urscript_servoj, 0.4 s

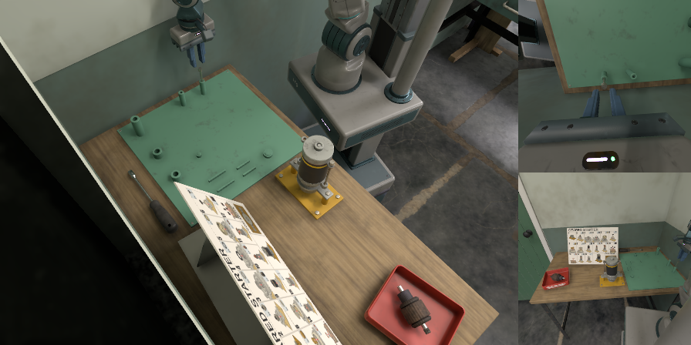R joints -14 17 -36 111 12 56 49, 479 -124 132, 0 0 -100, 97 22 0, 19. Torso joints 423. Camera 701 711 910, -24 -46 -86, -90 44 1
servoj([-0.2485, 0.2893, -0.6326, 1.9377, 0.2094, 0.9771, 0.8632])
rq_move(211)
set_torso([0.423])

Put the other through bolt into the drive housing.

servoj([-0.2479, 0.2907, -0.6317, 1.9407, 0.2108, 0.9717, 0.8623])
